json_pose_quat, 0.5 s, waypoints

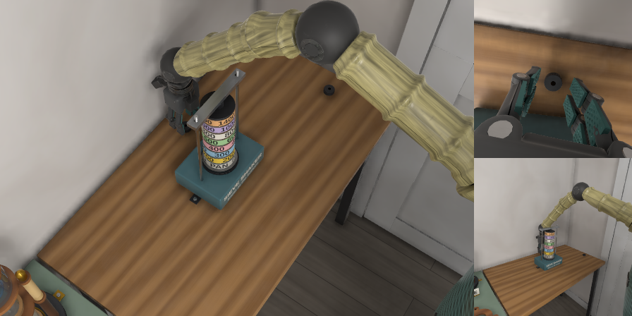R 884 -454 49, 0 0 -100, -43 -90 0, 49. Camera 444 425 1458, 16 -49 -86, -95 -32 0
{"arm": {"position": [0.884, -0.454, 0.049], "rotation": [0.002, 0.976, -0.218, -0.001], "gripper": 0.049}}

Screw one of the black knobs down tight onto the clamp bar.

{"arm": {"position": [0.883, -0.455, 0.023], "rotation": [0.003, 0.976, -0.219, 0.003], "gripper": 0.015}}
